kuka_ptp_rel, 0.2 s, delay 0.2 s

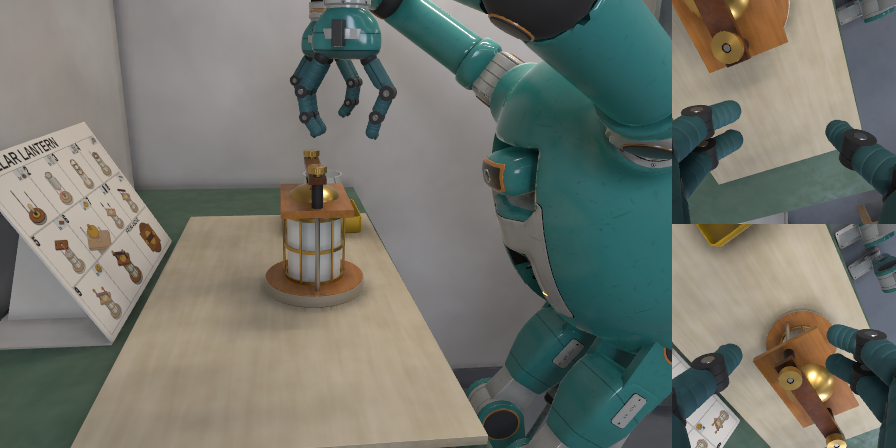R joints 146 66 -96 101 -57 91 90, 455 -137 309, 0 0 -100, -88 47 0, 59, tips 0 -39 146, 12 38 146, -12 38 146. L joints 128 64 -69 101 -66 103 -134, 455 130 309, 0 0 -100, -91 41 0, 59, tips 0 39 145, 12 -38 147, -12 -37 146. Torso joints 409. Base. Camera 549 830 403, -11 -94 -31, -99 11 1

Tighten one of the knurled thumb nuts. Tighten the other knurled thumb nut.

R: PTP_REL {A1 0.31, A2 2.97, A3 0.41, A4 1.74, A5 0.08, A6 1.25, A7 -0.65}
R: GRIP(59.9)
L: PTP_REL {A1 -0.48, A2 3.07, A3 1.04, A4 1.76, A5 0.89, A6 0.84, A7 -0.91}
L: GRIP(59.8)
